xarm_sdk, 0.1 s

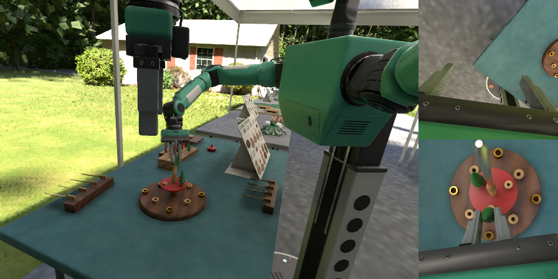R 540 -160 157, -7 43 -90, 99 14 -1, 20. L 589 370 450, 0 0 -100, 0 -100 0, 110. Base. Camera 563 685 515, -17 -94 -30, -98 15 8
right.set_servo_cartesian([540.2, -159.9, 157.0, -179.6, -25.5, 98.0])
right.set_gripper_position(155)
left.set_servo_cartesian([588.9, 369.9, 449.5, 180.0, 0.1, 0.0])
left.set_gripper_position(850)
base.move(0.0, 0.0, 0.0)

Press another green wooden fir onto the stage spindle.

right.set_servo_cartesian([540.5, -153.0, 144.2, -179.7, -25.6, 98.1])
right.set_gripper_position(1)
left.set_servo_cartesian([588.7, 369.7, 449.7, 180.0, 0.1, 0.0])
